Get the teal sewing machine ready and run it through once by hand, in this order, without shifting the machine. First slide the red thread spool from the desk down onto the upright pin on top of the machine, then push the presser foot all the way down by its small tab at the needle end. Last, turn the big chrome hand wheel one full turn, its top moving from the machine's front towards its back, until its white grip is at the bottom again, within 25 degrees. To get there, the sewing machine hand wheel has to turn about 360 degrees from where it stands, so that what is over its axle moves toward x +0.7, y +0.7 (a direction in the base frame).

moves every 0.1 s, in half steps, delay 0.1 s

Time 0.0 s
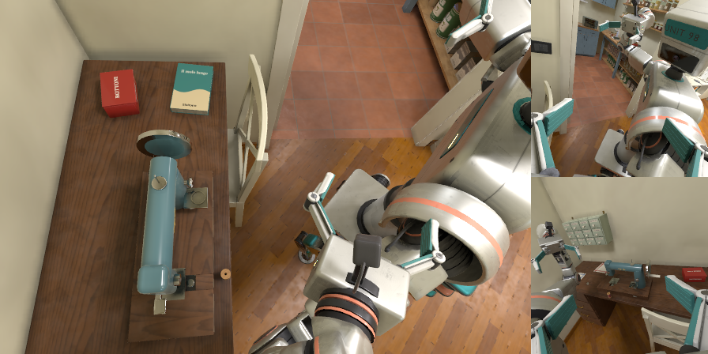C567 R580588371421536450447502585144e650617467 L555601286547535581588489454144e526662227

hold
R502494499 L502494499
R504482498e513474500 L502482499e502484499
R503464496501500502500e524452499 L503466496501500502500e505466497
R503446496e531434500 L503448496e507448496
R502434499e530426498 L504436498e507434492
R501434502e523428497 L499434503e506432490
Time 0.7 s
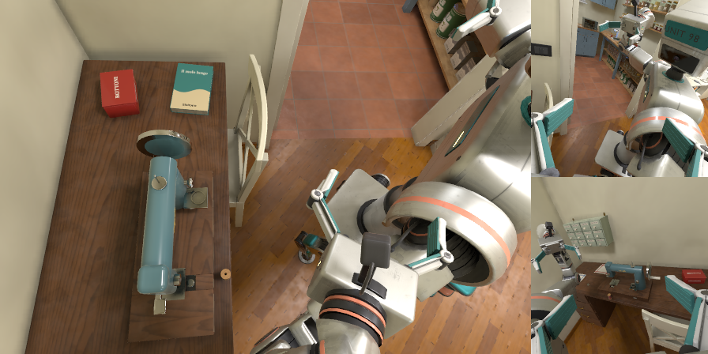C567 R580583371421535450447501585144e652611467 L555597286547535581588490454144e526658226

R497440504499500498500e519434497 L497436504e506436490
R497444504e515440499 L496444502e506442495
R496446502e513442500 L498446501499500498500e505446497
R496448502e512442501 L498448501e504448500
R496446502e510440502 L496444502e502444499
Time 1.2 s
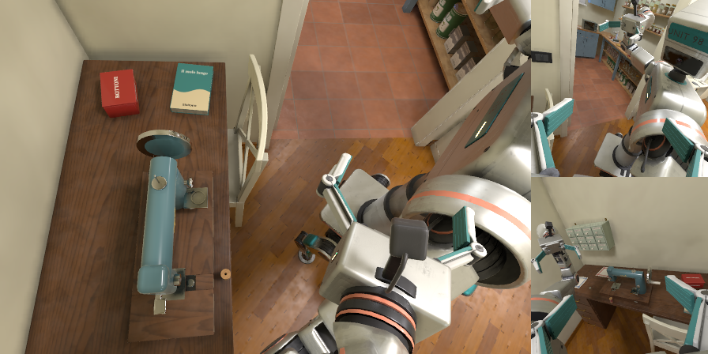C567 R580570371421535450447502585144e656597467 L555584286547535581588490454144e527645225

R498448501e508442503 L498446501e502448499
R501458502e509448504 L498456501e502456504
R500474500e509462504 L500472500
R500488500
hold
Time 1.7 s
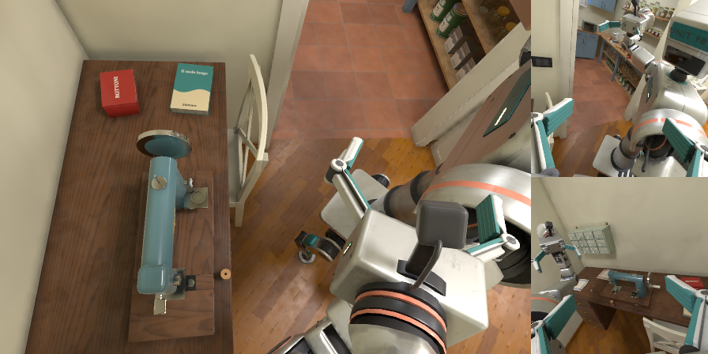C567 R580561371421535450447502585144e658586467 L555574286547535581588489454144e528635225

hold
hold
L497496520492498502496
L492494540483496502488
L487500574471496501500
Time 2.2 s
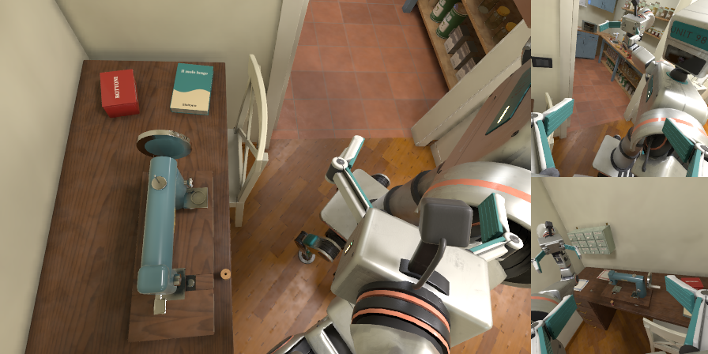C567 R580560371421535450447502585144e659585467 L554574287547536581588489454144e528634225

L483512601464494500483
L479532621463494499500
L476548627467492497494
L475564626473492496500
L475576621478490493495
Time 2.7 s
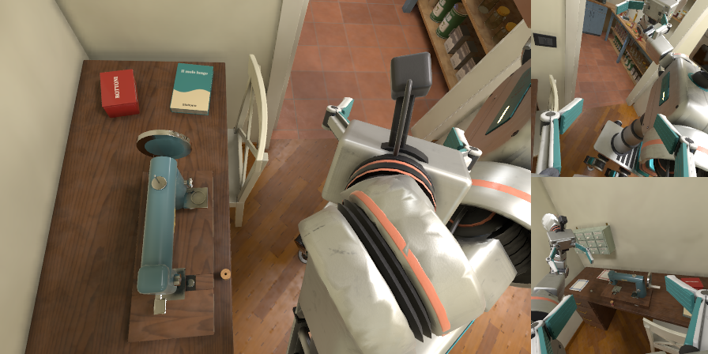C567 R580560371421535450447502585144e659585467 L551577306545554571589479460118e531612214

L472584616482490491500e544352480
L470592612486488489494
L467598607488486490500
L466604601491484491494
L465610593493482490500
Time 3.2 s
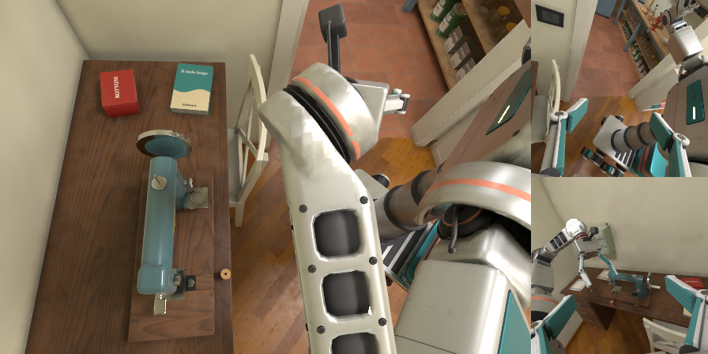C567 R580560371421535450447502585144e659585467 L546594330544562565590469469107e539582210

L462616583493478490494
L459620573495474491500
L454626564495472491493
L451628550497468490500
L449632537497466490494
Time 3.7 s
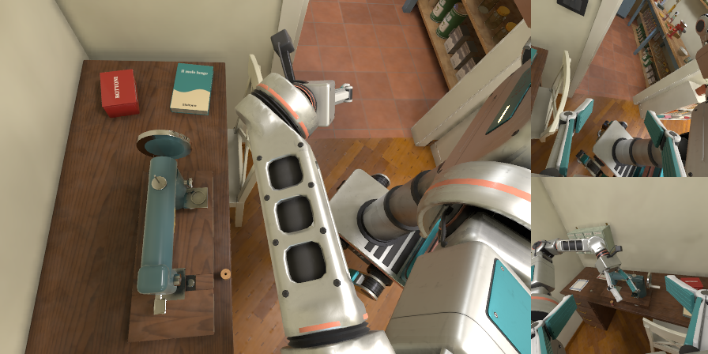C567 R580560371421536450447502585144e659585467 L538617346539563567591461484088e534572220

L446634521498462492500
L445634506498458492494
L442632487499454494500
L442630471497452495494
L441626456495450496500
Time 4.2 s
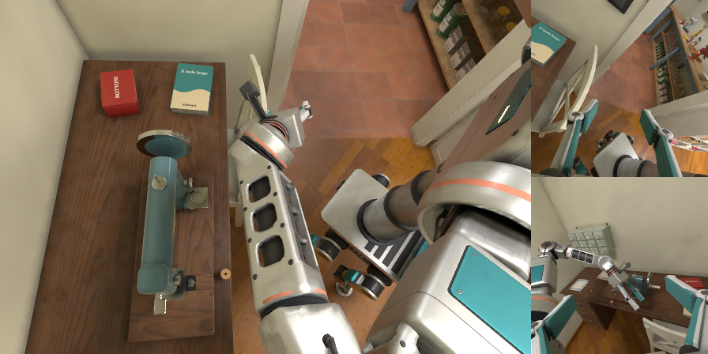C567 R579560371421536450447502585144e659585467 L527644350525562574589455508075e529576224

L445622441494450497495
L447614428493448499500
L450608416491450500495
L453602405488450502500
L455596395487450505500
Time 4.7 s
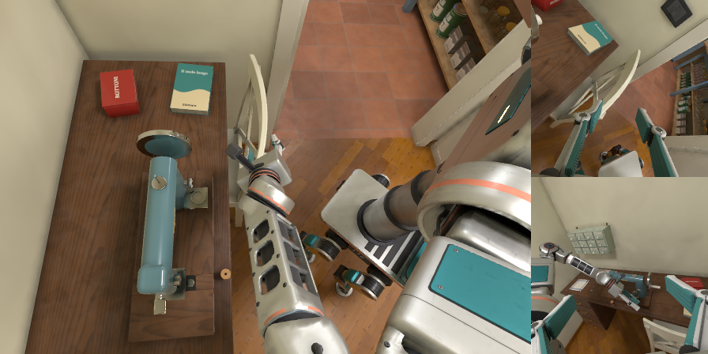C567 R580560371421535450447502585144e659585467 L516669339500564577580453539059e531577222

L458590389483452506500
L462584382481452507500
L468580377480454508500
L472576371479454511500
L477572368477456512500
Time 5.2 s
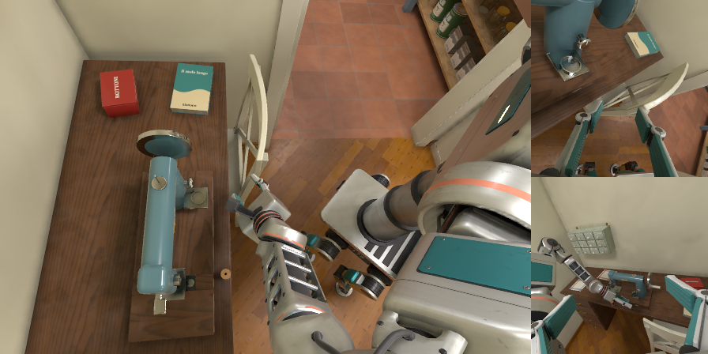C567 R580560371421535450447502585144e659585467 L508687317474571565563461567059e530570228

L480568366476458515500
L486564363472460516500
L490562363471462517500
L496556365469464518500e486548491
L499552372469466518500
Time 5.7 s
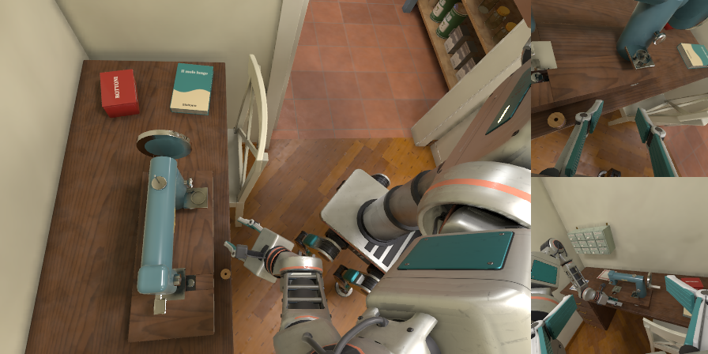C567 R580560371421535450447502585144e659585467 L504699293453576545545477586059e527574229

L503542393472472516500
L504532417477478512500
L503520449
hold
L500504491496498502500
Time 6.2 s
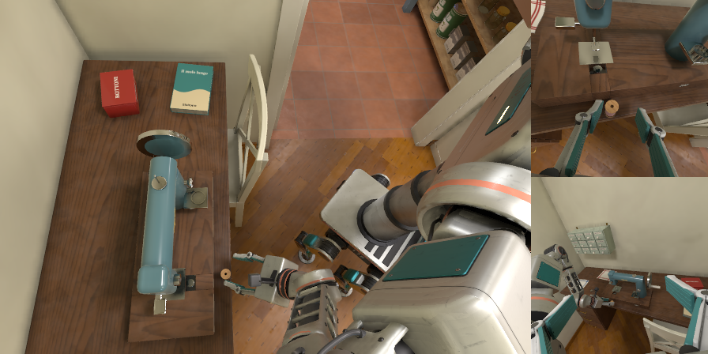C567 R580560371421535450447502585144e659585467 L504708270438576520529498596059e526583225

hold
hold
hold
L491518500500500500494
L480538501500500500489
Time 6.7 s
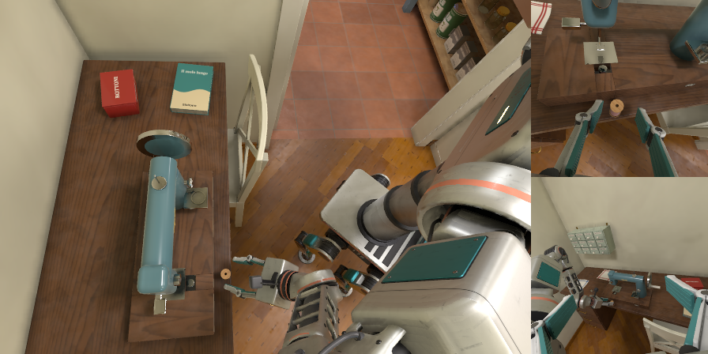C567 R580560371421535450447502585144e659585467 L504709268437575518527500596059e526584224

L473554500
L470560502500500500496
L473554505
L478544505
L484528504
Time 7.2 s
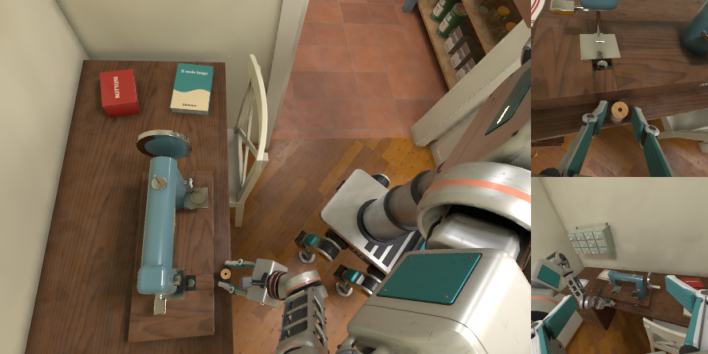C567 R580560371421536450447502585144e659585467 L499719269437575517527500596044e528595219

hold
hold
L501502502500500500492
hold
L500502500
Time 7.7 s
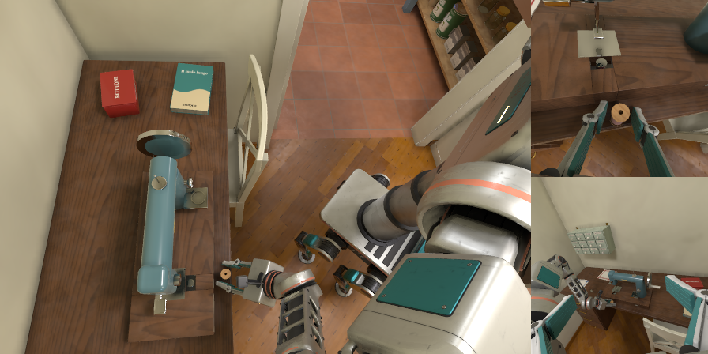C567 R580560371421535450447502585144e659585467 L497722269437575517527501596037e529599216

hold
L500500500500500500488
hold
L500500500
hold
L500500500500500500496
L500500500
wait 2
L503476505
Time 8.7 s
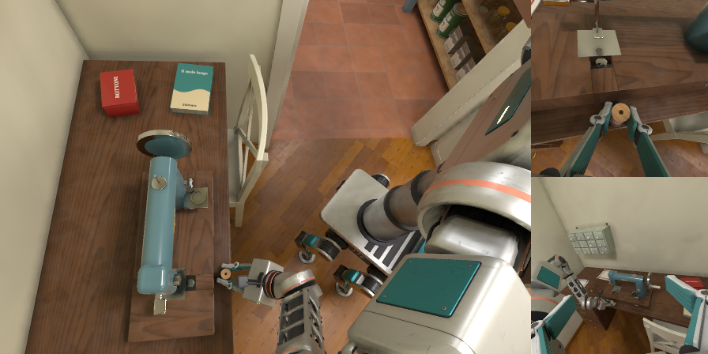C567 R580560371421535450447502585144e659585467 L497722269437575517527501596027e529600216

L506454515503498501500e481452532
L507442548504496500500
L508444581507494501500
L496444606507492501500
L481436611507492501500
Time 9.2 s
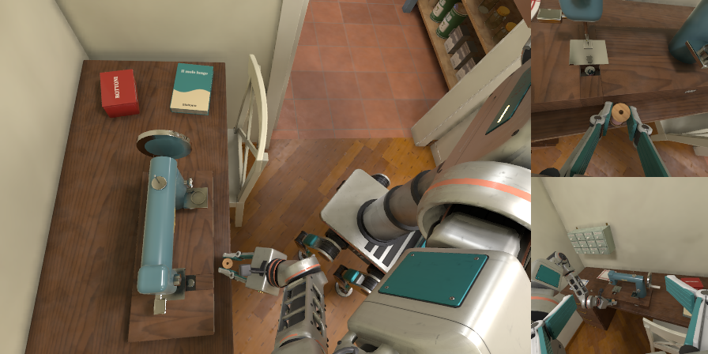C567 R580560371421535450447502585144e659585467 L498713277436575518525498597027e527594220

L466422605507494501500e498514501
L458408598506496499500e486476521
L452398586506496499500
L450390578504496498500
R500500500 L448386565504494498500
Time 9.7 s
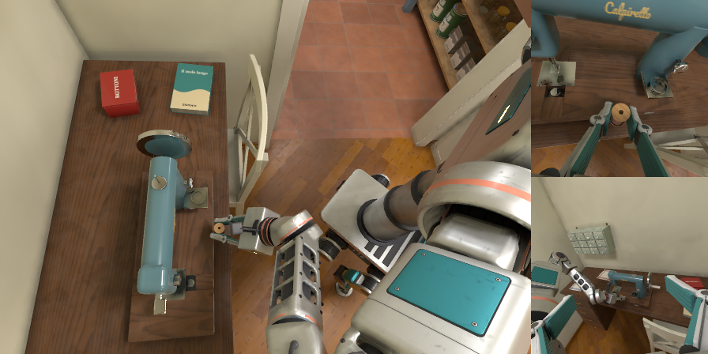C567 R580560371421535450447502585144e659585467 L492699295435574518520495598027e526595221

L447382559
L445378551500494500500
L444376545497494499500e518384552
L442374537497494499500e528386551
L440374531496494500500e535390547
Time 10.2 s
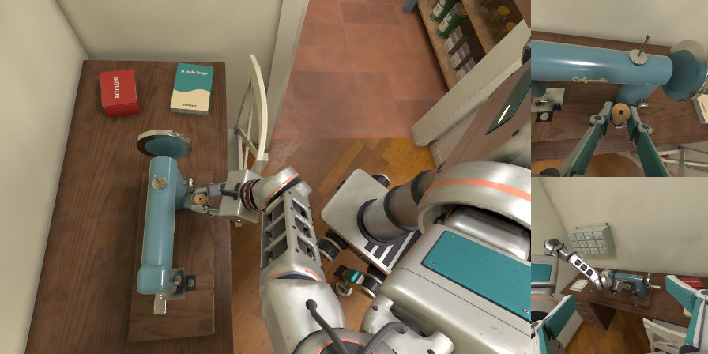C567 R579560371421535450447502585144e659585468 L480673308435575516516494598027e526573231

L437374526496494500500e541396544
L434378521494492501500e540408542
L431392515493492499500
L430414509491492500500
L434450507
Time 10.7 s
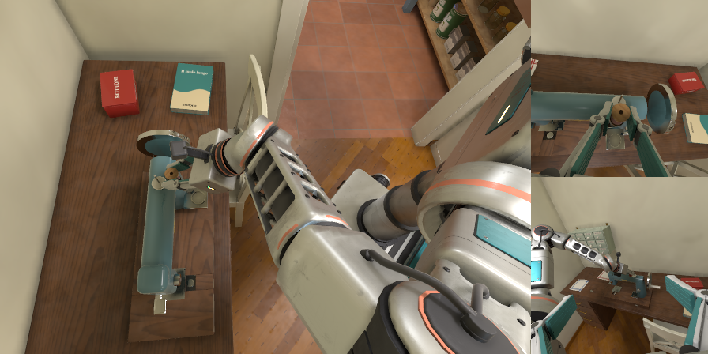C567 R580560371421535450447502585144e659585467 L467649313435575509511498599027e533553240

L442482510e486504521
L461500507e481518507
Le486518498
L493502499499500503500
hold
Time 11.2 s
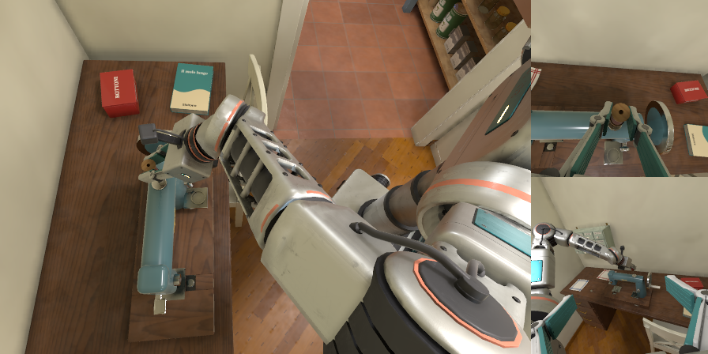C567 R579560371421536450447502585144e659585467 L458645314435576507510500600027e532551245

hold
L498500501
L498502501
L499506503
L499510503
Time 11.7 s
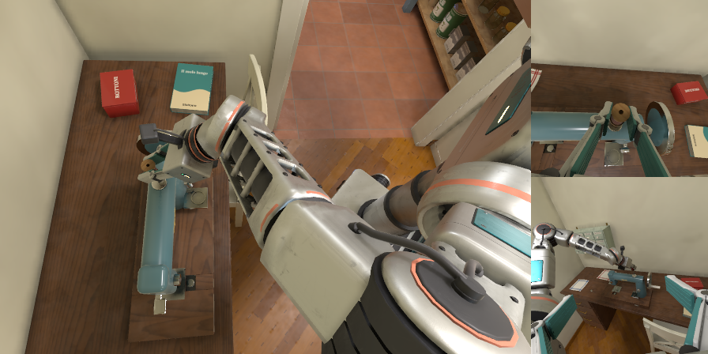C567 R579560371421535450447502585144e659585467 L458645314434575506510500600027e532552245

L499514503
L499516503
L498516501
L500514500
L500514500
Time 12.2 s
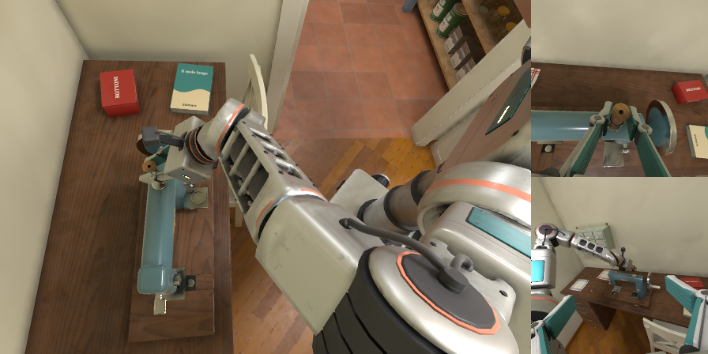C567 R579560371421535450447502585144e659585467 L457648314434575506510500600027e530553246

L500516500
L500516500
L500516500
L500514500
L500514500
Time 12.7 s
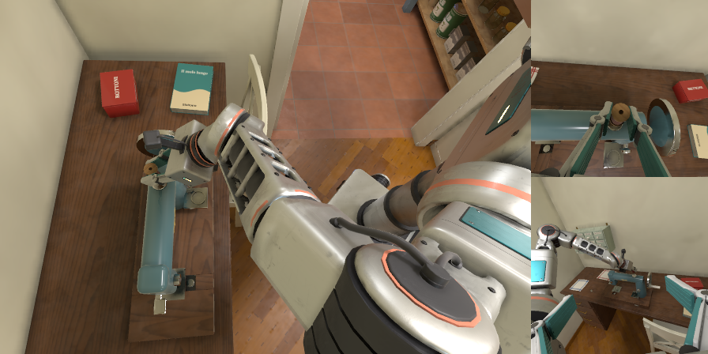C567 R579560371421535450447502585144e659585467 L457651314434575506510500600027e529554246

L500516500
L500516500
L500516500
L500516500
L500516500
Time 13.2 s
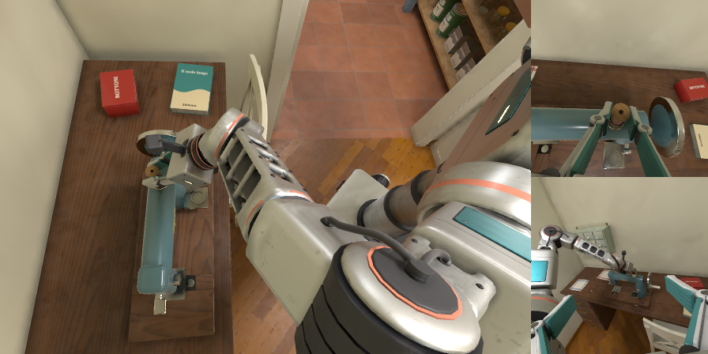C567 R579560371421535450447502585144e659585467 L457654314434575506510500600027e528556247

L500516500
L500516500
L500514500
L500514500
L500514500
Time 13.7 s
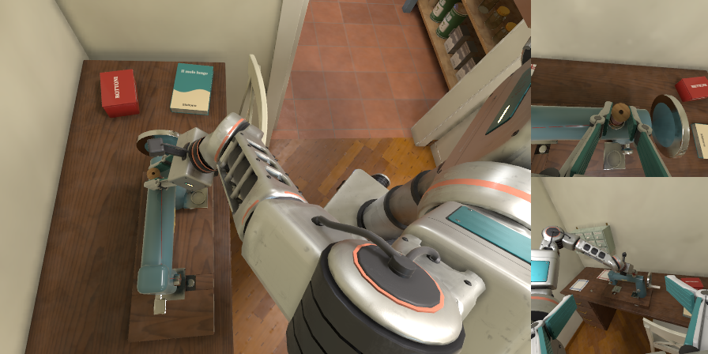C567 R579560371421535450447502585144e659585467 L457657314434575506510500600027e526557248

L500514500
L500510500
L500506500
L500500500
hold
hold
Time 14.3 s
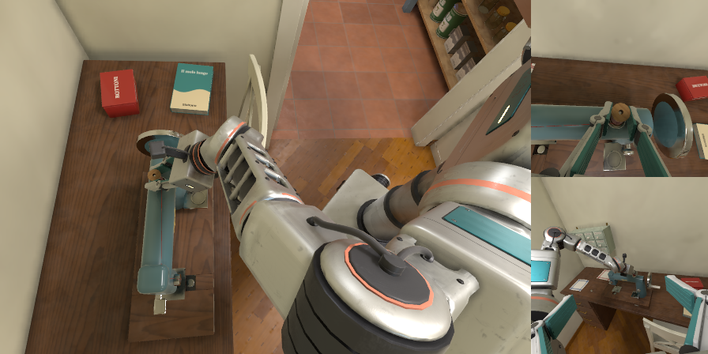C567 R580560371421535450447502585144e659585467 L457659314434575506510500600027e525559248

hold
hold
hold
L500500500500500500523
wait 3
L502496499
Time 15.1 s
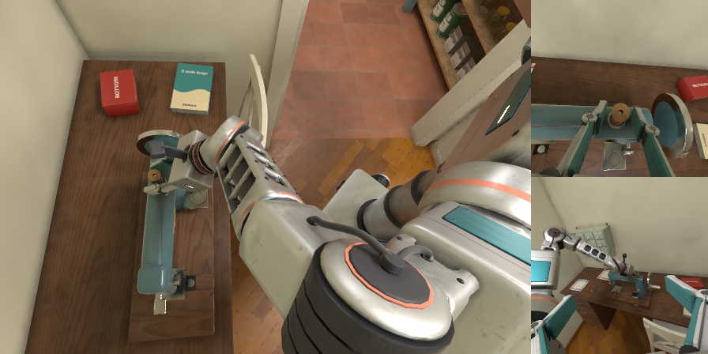C567 R579560371421535450447502585144e659585467 L457659314434575506510500600050e526558248

L515482499
L531462495
L554436490
L567424477500500500492
L564444445
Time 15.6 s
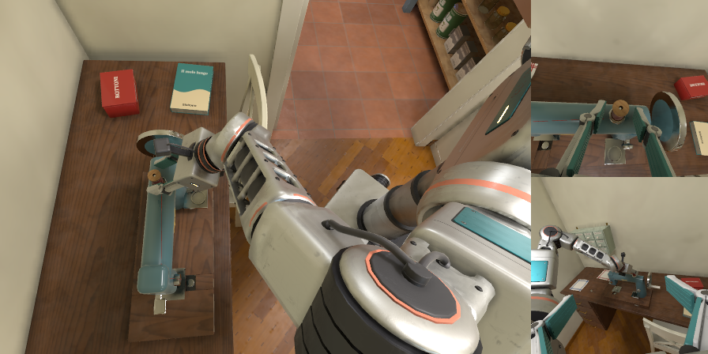C567 R579560371421535450447502585144e659585467 L461654314434575506510500600050e529555246

L553478410500502500487
L539512383500502500500
L530532370501504502492
L527542369
L525546370499504503492
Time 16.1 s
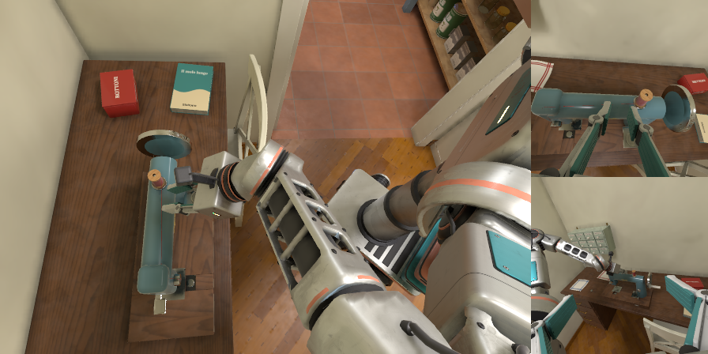C567 R579560371421535450447502585144e659585468 L471648299434574508511500599030e542555225

L522548369
L519548366498502501493
L521546366498502501500
L523546366499502503497
L517554372
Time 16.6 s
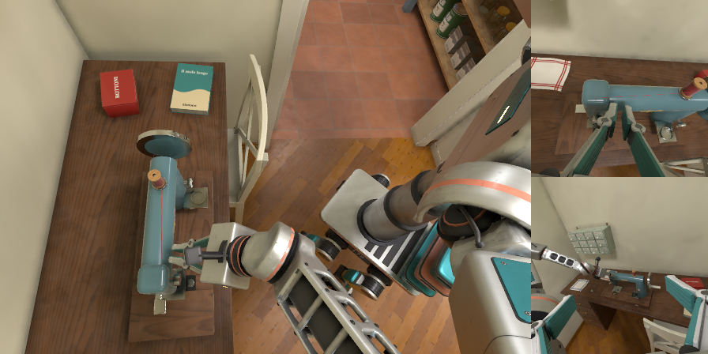C567 R579560371421535450447502585144e659585468 L476658270433573510514500599010e558558209

L507564382500502500495
L486578404500502500500e516556458
L470586432e487572466
L454590463e459584476
L443590485
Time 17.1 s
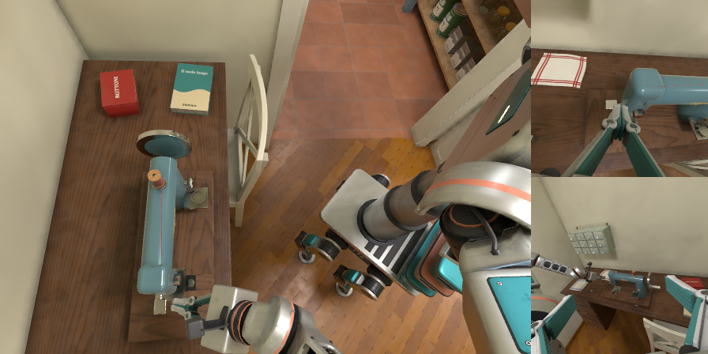C567 R580560371421535450447502585144e659585468 L476671248432572512516499599000e566565200

L436588499498500501500
L437586508
L444574509
L454560508
L471538506
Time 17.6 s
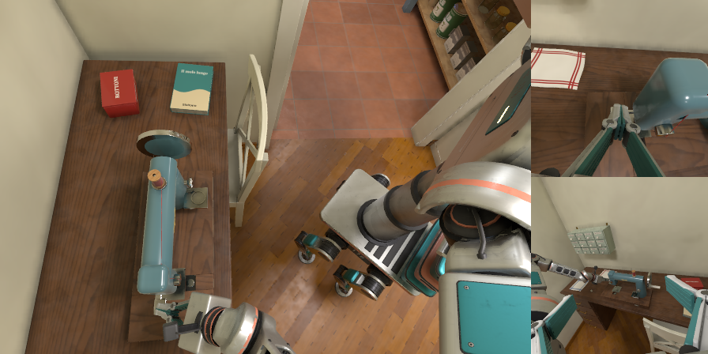C567 R579560371421535450447502585144e659585467 L464689247432572512517500599000e554582200

L486520503500500500500
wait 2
L500500500
hold
L500506500
L500518500
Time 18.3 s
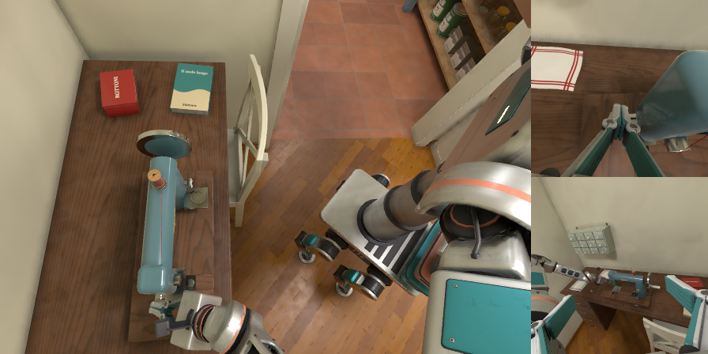C567 R579560371421535450447502585144e659585467 L460694247432572512517500599000e550587201

L500528500
L500532500
L501530502
L501528502
L500520500
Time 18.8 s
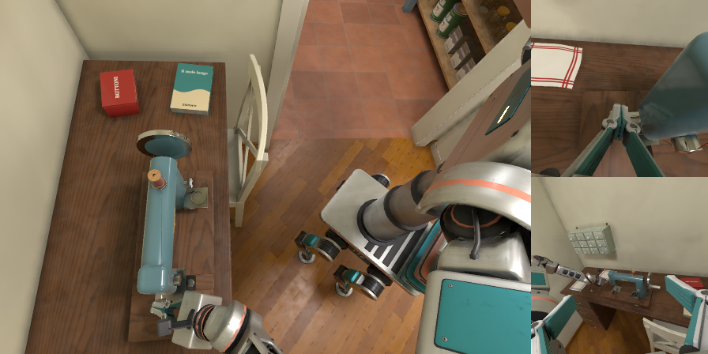C567 R580560371421535450447502585144e659585467 L460698248432572512517500599000e549590201

hold
L500506500
hold
hold
L512486496
L526464493503500496500
